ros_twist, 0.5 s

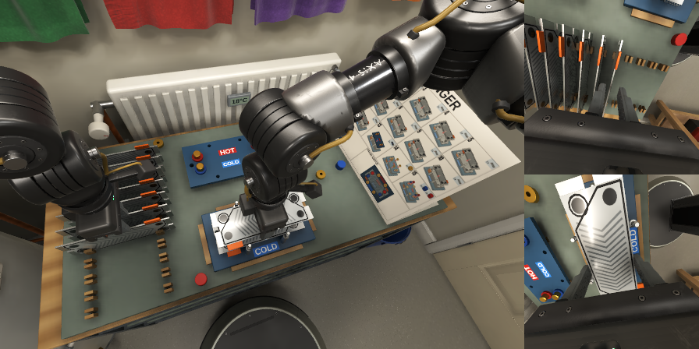R 419 -35 121, 0 0 -100, -100 1 0, 75. L 482 230 143, 0 0 -100, -100 1 0, 22. Base. Camera 267 73 638, 42 -25 -87, -32 -94 12

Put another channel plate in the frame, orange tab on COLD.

right_twist: {linear: {x: 0.000, y: 0.000, z: -0.077}, angular: {x: 0.00, y: 0.00, z: 0.00}}
right_gripper: {position: 0.066}
left_twist: {linear: {x: -0.001, y: -0.001, z: -0.083}, angular: {x: 0.00, y: 0.00, z: 0.00}}
left_gripper: {position: 0.022}
cmd_vel: {linear: {x: 0.000, y: 0.000}, angular: {z: 0.000}}
